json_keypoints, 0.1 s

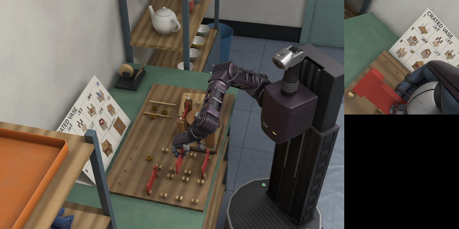R 572 12 231, 0 0 -100, 70 -71 0, 4, tips 12 32 104, 20 48 105, 6 48 106, -8 35 47, -18 35 43. Base. Camera 1121 1016 1468, -34 -66 -67, -87 49 -4
{"arm": {"points": [571.4, 12.3, 351.4, 563.3, 20.2, 231.4, 579.8, 3.5, 231.4], "thumb": [12.4, 31.9, 104.5], "index": [20.0, 48.3, 105.2], "middle": [5.8, 47.8, 105.6], "ring": [-8.5, 35.0, 46.9], "little": [-18.1, 35.0, 42.7]}, "base": [0.0, 0.0, 0.000]}

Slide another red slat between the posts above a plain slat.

{"arm": {"points": [571.4, 12.3, 351.6, 564.5, 19.0, 231.5, 578.6, 4.8, 231.6], "thumb": [14.2, 44.9, 99.7], "index": [19.4, 44.0, 103.5], "middle": [5.0, 40.2, 102.0], "ring": [-8.6, 35.2, 46.7], "little": [-17.6, 34.2, 43.3]}, "base": [-0.5, 0.0, -0.001]}
